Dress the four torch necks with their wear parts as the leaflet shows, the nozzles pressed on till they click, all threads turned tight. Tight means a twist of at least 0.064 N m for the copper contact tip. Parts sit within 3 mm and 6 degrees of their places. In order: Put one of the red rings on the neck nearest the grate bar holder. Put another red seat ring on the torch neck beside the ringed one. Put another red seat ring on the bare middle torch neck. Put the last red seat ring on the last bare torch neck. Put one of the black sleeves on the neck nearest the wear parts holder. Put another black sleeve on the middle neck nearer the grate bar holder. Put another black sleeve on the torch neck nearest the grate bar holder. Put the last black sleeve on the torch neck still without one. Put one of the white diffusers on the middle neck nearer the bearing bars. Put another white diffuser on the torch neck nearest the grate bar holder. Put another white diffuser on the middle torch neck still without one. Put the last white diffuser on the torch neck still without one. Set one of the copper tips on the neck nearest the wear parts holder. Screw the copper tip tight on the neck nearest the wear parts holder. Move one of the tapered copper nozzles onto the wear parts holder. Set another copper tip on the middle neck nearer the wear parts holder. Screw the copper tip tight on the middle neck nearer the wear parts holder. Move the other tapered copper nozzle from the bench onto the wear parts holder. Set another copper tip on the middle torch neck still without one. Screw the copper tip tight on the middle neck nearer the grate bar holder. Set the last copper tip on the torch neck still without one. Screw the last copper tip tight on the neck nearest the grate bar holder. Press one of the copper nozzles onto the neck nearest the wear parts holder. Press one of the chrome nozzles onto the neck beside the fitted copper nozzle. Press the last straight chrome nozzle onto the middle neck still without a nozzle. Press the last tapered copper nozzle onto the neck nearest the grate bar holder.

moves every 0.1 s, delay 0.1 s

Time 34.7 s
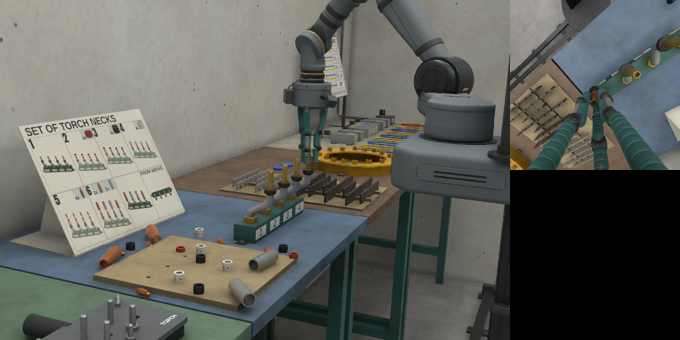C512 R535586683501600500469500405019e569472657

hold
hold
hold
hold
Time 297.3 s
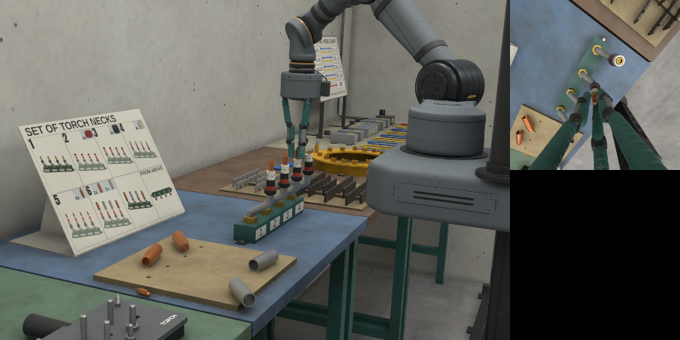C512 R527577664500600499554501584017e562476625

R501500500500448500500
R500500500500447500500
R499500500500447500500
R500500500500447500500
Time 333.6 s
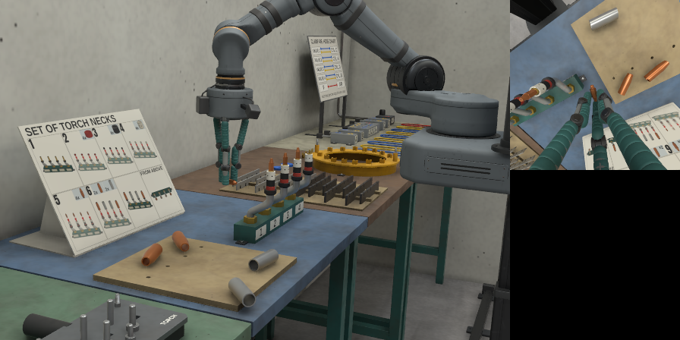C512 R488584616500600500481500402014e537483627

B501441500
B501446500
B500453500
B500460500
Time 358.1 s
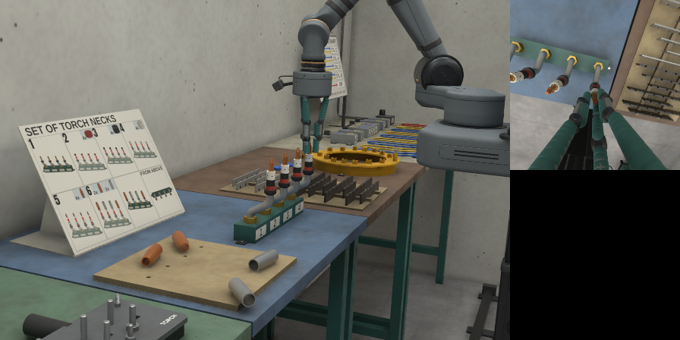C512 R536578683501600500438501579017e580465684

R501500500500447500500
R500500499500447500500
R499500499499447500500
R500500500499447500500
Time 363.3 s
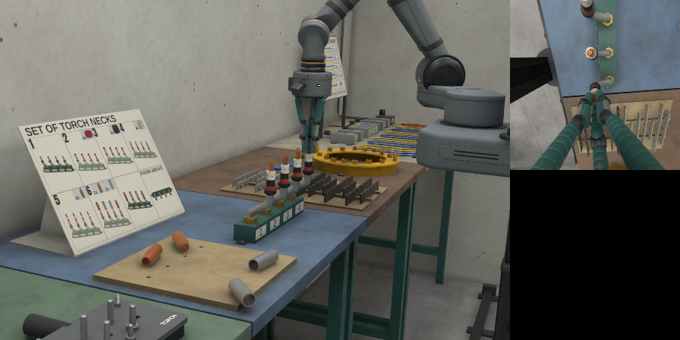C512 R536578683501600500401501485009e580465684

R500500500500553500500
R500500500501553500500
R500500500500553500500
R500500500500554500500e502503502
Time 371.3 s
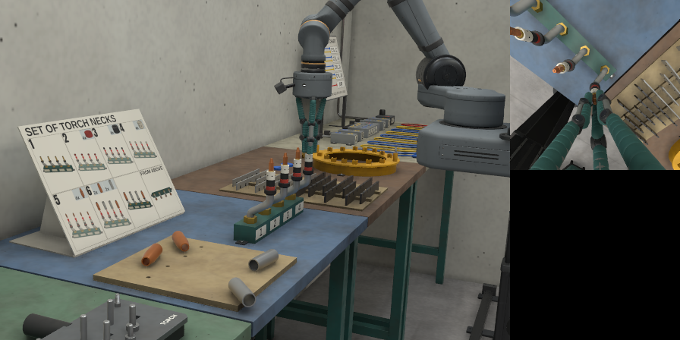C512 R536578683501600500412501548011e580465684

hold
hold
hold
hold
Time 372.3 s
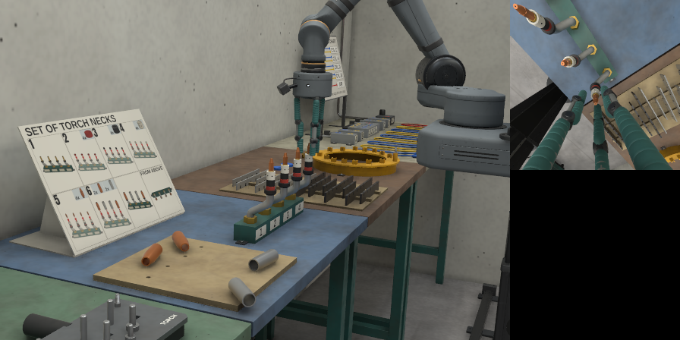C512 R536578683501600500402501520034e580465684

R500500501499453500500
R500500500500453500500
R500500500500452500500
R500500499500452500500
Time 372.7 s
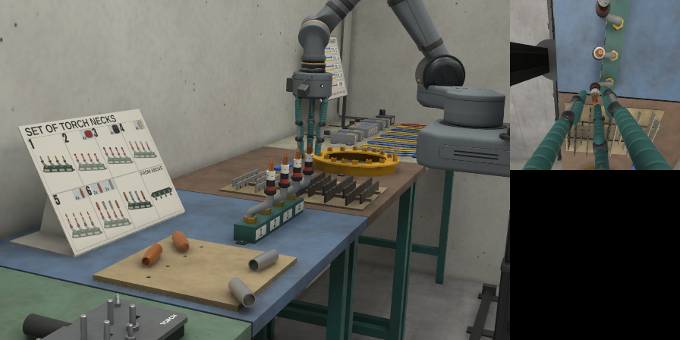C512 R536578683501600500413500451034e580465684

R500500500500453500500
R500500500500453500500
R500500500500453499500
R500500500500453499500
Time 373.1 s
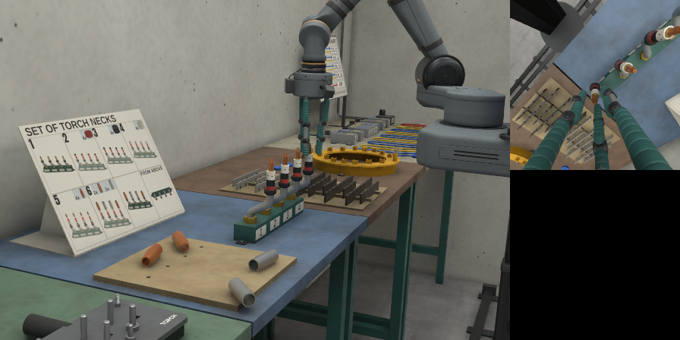C512 R536578683500600500467500406034e580465684

R500500500500453500500
R500500500499453500500
R500500500500453500500
R500499500500456500500
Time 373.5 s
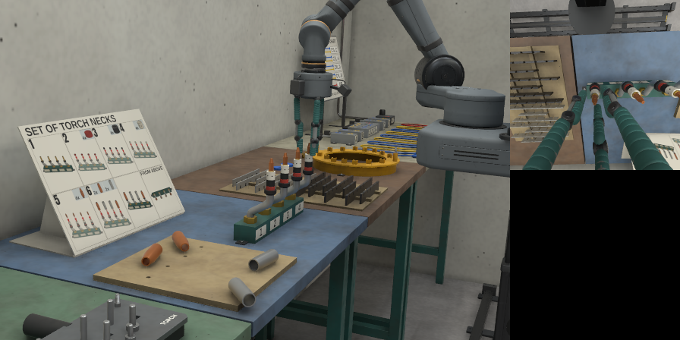C512 R536578683500600499537499407034e580465684

R500493500500472500500
R500484500500490500500
R499473499500497500500
R497466497500496500500
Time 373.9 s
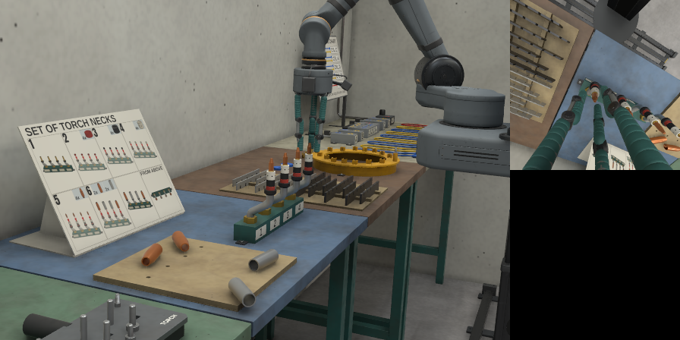C512 R536575683500600499573500432034e582464684

R490472489500493500500
R481483478500491500522
R472493468501490500500
R467499462501488501500e474510482
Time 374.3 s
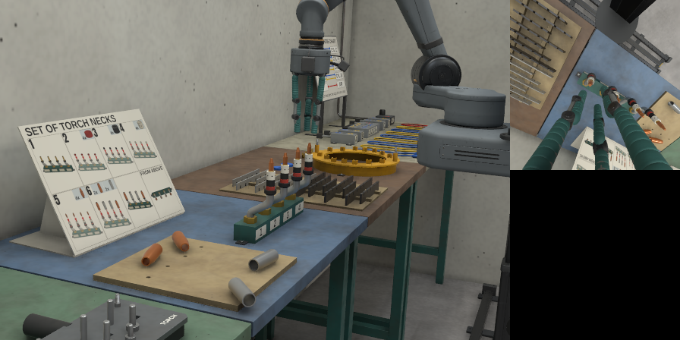C512 R532563678499600499579500439034e584461682

R465500459500487501500
R466500459499487501500
R465502459500487502500
R464504459500487502500
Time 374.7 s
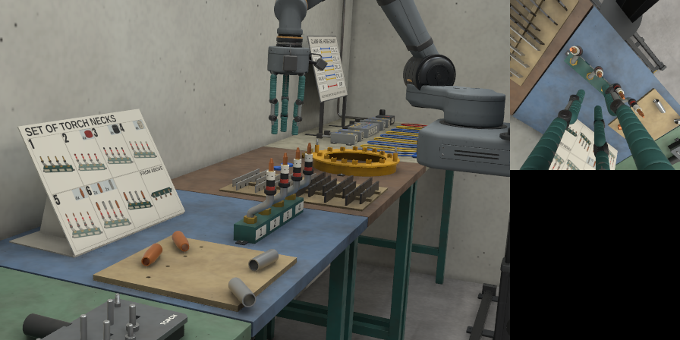C512 R517562661499600499590501455046e571466673

R464507459500487502500
R465511460500487502500
R466515461500487502500
R467518462500487503500
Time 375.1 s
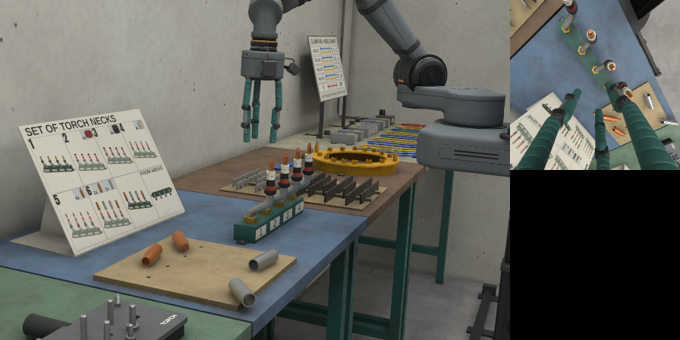C512 R501566644498600499597502474056e556473661

R468522463500487503500
R469525464500487503500
R470528466500487502500
R470532467500487502500
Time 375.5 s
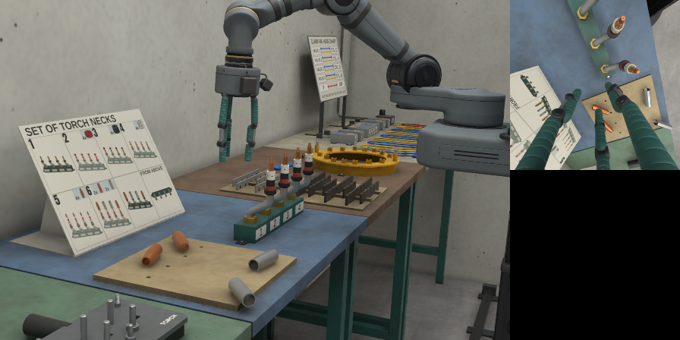C512 R487575627496600499600504494056e542484649

R471534468500487503500
R472534469500487503500
R473533469500487503500
R474533471500488503500
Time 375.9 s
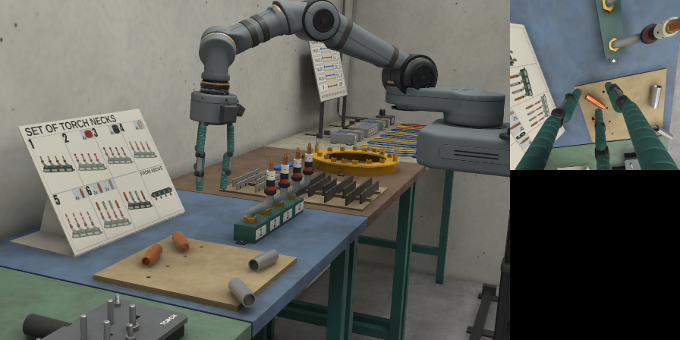C512 R474589613495600498599505514056e530499636

R477529475500489503500
R481522480500491503500
R486515487500494502500
R490509492500497502500
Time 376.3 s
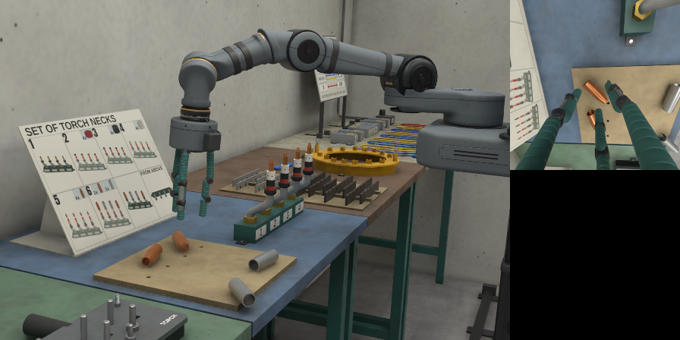C512 R465601602493600498595507530056e523515625

R494504497
hold
hold
R500500500
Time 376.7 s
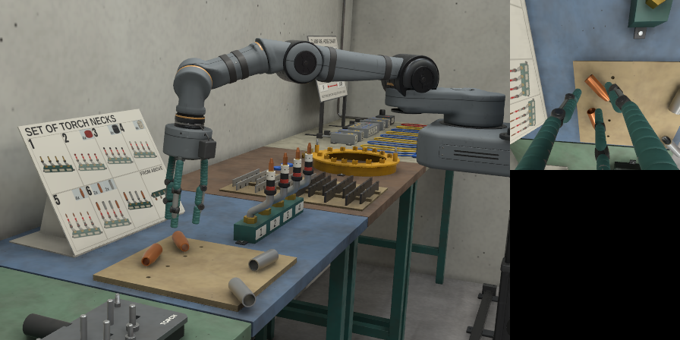C512 R462604600492600498594509533056e522519623

hold
hold
hold
R500505500
R500510500
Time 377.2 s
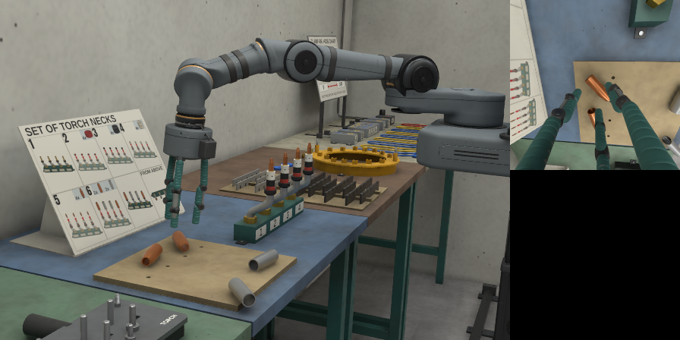C512 R462604600491600497594509533057e522519623

R499516499501500500500
R498520499501501500500
R498520499
R498516500
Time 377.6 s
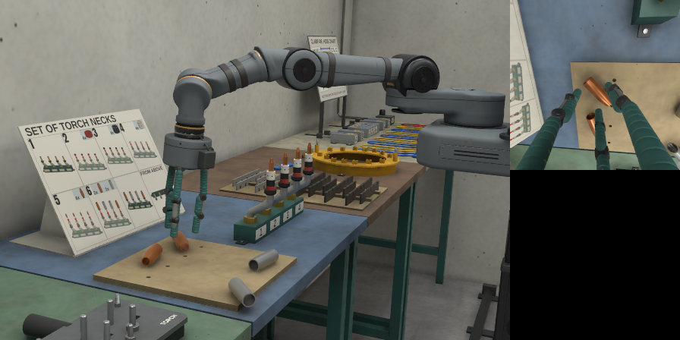C512 R462610600492600498594508532056e522524621

R498511500
R498507500
R500504500
hold
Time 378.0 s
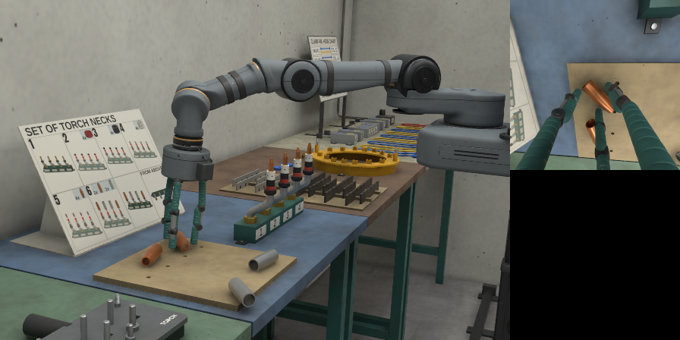C512 R461616600492600498594508532056e522529620

hold
hold
hold
hold
R500500499
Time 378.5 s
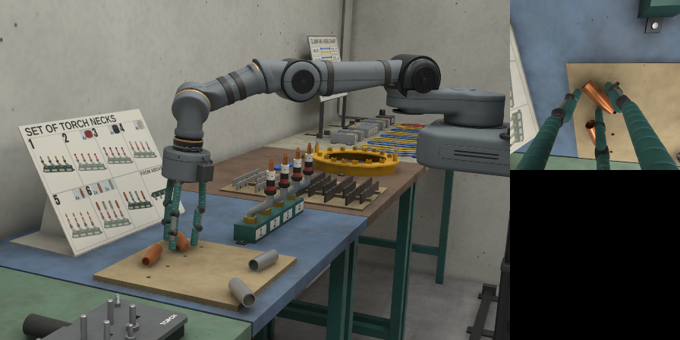C512 R461616600492600498594509532056e522529621

hold
hold
hold
R499500500500500500460
R499500500500500500460
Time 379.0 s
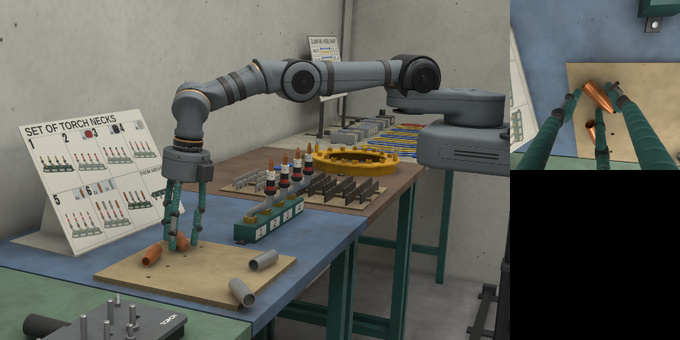C512 R461616600492600498594509532056e522529620

R500500500500500500460
R500500501500500500460
R500500501500500500460
R500500500500500500490
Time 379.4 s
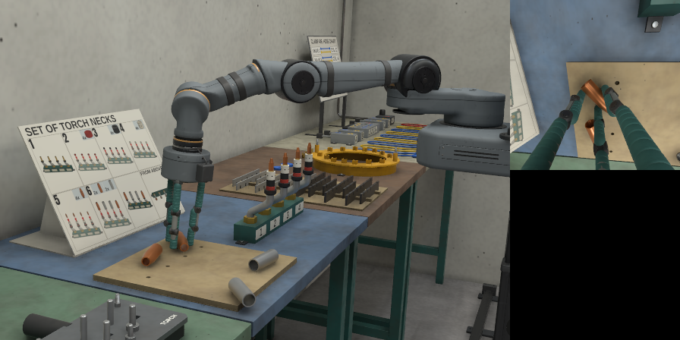C512 R461616600492600498594508532039e522530620

R500500500500500500490
R500500500500500500490
hold
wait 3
R500495500
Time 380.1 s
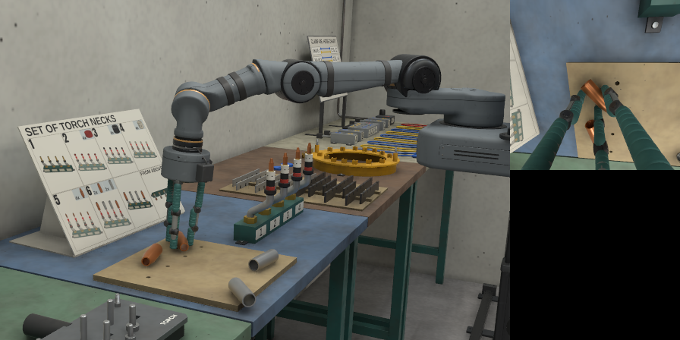C512 R461616600492600498594508532038e522530620

R501490500
R502484500
R503481500
R502484501
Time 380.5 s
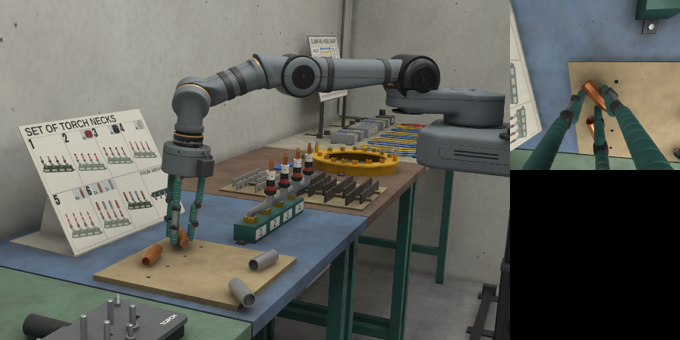C512 R461612600491600498594509532038e522526621

R501490500499504499500
R500496500498522499500e500503501
R500498500497542499500
R500500500496551500500
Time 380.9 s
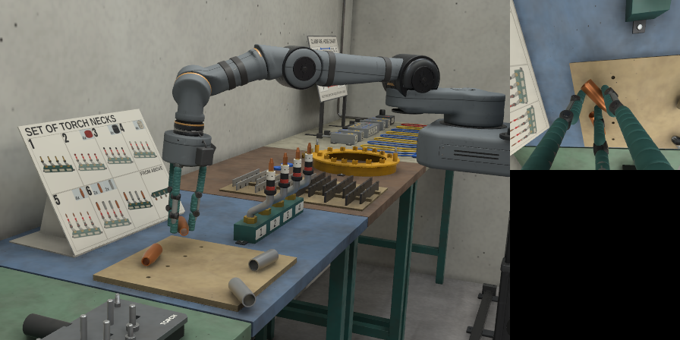C512 R462607600492600498598508518038e522523622

R500500500495553500500
R500499500495553500500
R500499500495553499500e500504501
R500500500495552499500
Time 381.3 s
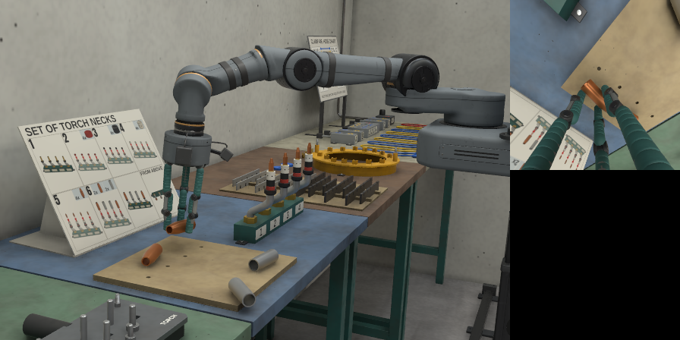C512 R462607600491600499581506442038e522523622

R500500501495549500500
R501496501498532502500
R503492502502515503500e507492502
R507486504506509506500e512487501
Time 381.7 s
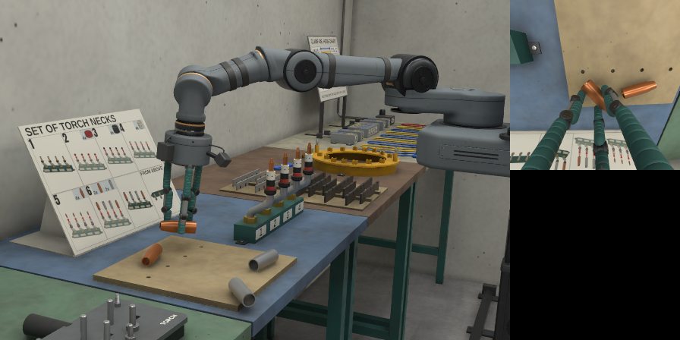C512 R462607600490600499528502404038e523523623

R510481505508510508500e518483501
R512477506509511510500
R513477507509511510500
R512477506509511511500
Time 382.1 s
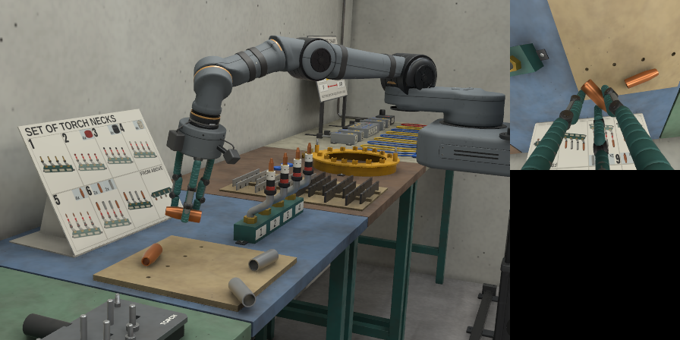C512 R466600603480597513512515402038e530517623

R512478506509512511500
R513478506509512512500
R513478506508511513500
R514478507508510513500
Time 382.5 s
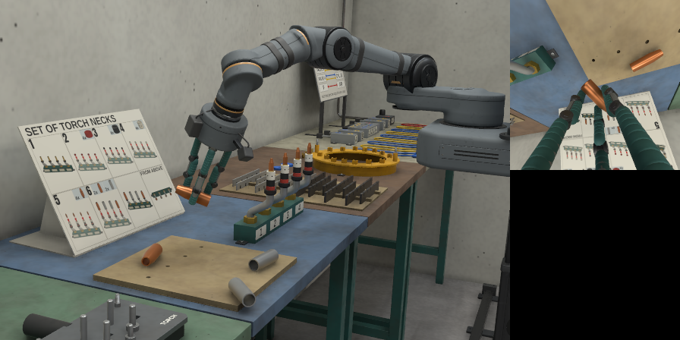C512 R471590605467590530491528405038e540511621

R515478508508511513500
R515480508507511514500
R516481507507510515500
R518482509507509515500
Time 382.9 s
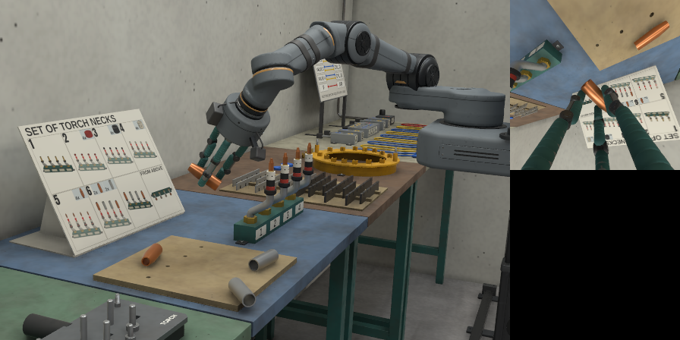C512 R477580609455577545470534411038e549508618

R519483509507509515500
R519484509507509515500
R520486509507509516500
R522488510506508516500
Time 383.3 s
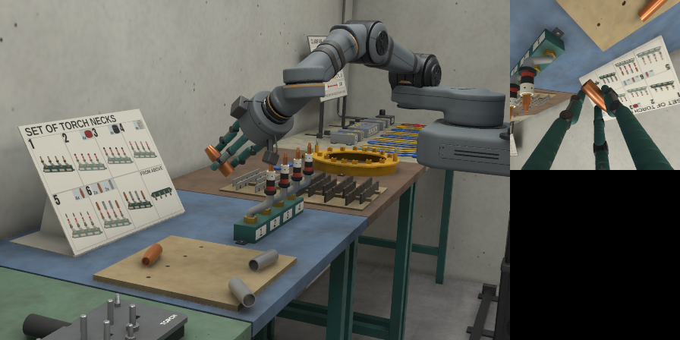C512 R485573612446561558451533420038e557508615

R522489511506507517500
R523489511506507517500
R523491510505507517500
R523494510505506517500
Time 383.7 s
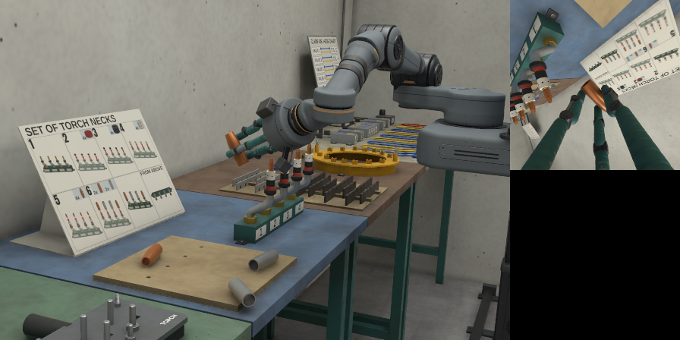C512 R495567617440540569435525428038e565510612

R523495510505505517500
R524495510505504517500
R523496510505504517500
R520498509504503515500
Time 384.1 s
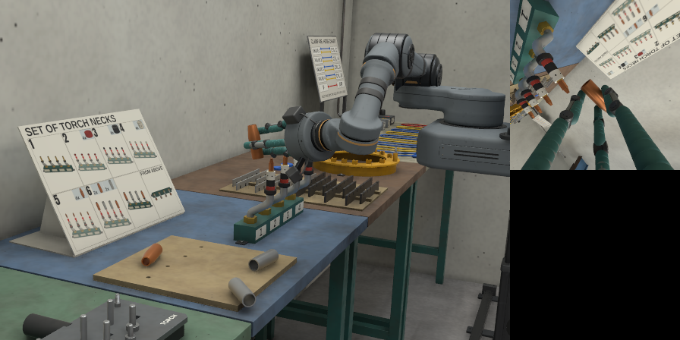C512 R505565621437519575426512434038e570515608

R515500507504502512500
R511500505503502508500
R506500503501501505500
R503500501
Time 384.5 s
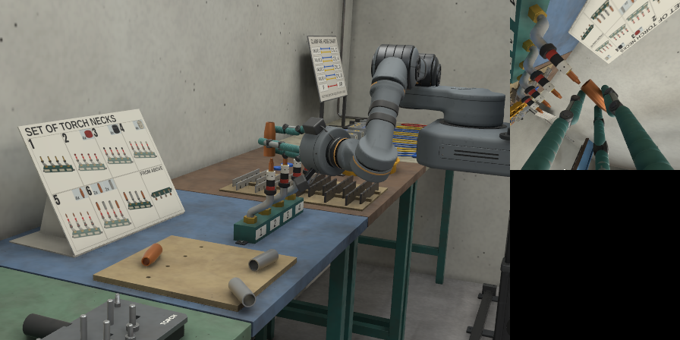C512 R512564624437502578422501437038e573520605

Re500504501
R500500500501501500500
hold
R500500500500500500500
